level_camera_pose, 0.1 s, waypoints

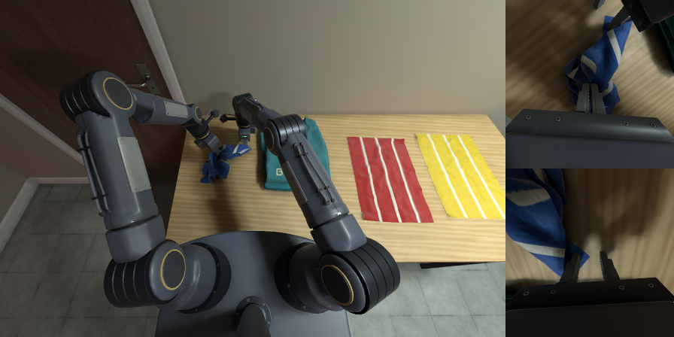R -34 776 577, 0 100 -8, 0 8 100, 34. L -153 726 498, 27 96 2, 71 -19 -68, 3. Base. Head 0 60. Camera 1590, 0 87 49, 100 0 0
R492694394500600492500508600034 L462682375527596502571481432003 B500500500 E500500

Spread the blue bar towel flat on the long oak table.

R491693393500600494500506600034 L462682375527596501570481431000 E504500
